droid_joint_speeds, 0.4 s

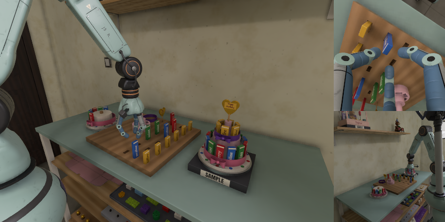R joints 20 14 128 3 33 -110, 343 -125 981, -1 1 -100, 5 100 0, 34, tips 0 -25 147, 21 13 147, -21 13 147. Torso joints 311. Base. Camera -73 -555 1286, 79 51 -34, 55 -84 0

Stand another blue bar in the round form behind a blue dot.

[0.00, 0.11, 0.02, 0.01, -0.13, -0.06, 0.82, 0.000, 0.009, -0.002, -0.015, -0.008, -0.005, 0.015, -0.010, -0.005, 0.000, 0.000, 0.000, 0.000]
